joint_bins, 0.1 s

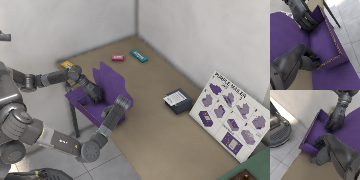R joints 48 25 -40 78 74 -90 -64, 489 -130 819, -1 -8 -100, -12 99 -8, 48, tips 16 16 124, 21 79 125, 4 79 125, -12 79 121, -28 80 109. L joints 33 20 -35 98 40 -74 -30, 500 81 807, 19 12 -97, -44 90 3, 0, tips 16 -37 124, 21 -53 125, 3 -51 125, -12 -50 120, -27 -51 109. Torso joints 289. Base. Camera -50 -1238 2166, 40 63 -67, 84 -54 0

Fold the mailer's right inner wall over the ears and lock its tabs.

127 127 127 126 127 130 126 137 128 128 128 128 128 128 128 128 128 128 128 128 128 128 128 128 128 128 128 128 128 128 5 128 130 128 128 126 128 128 128 128 128 126 128 128 127 128 128 128 128 128
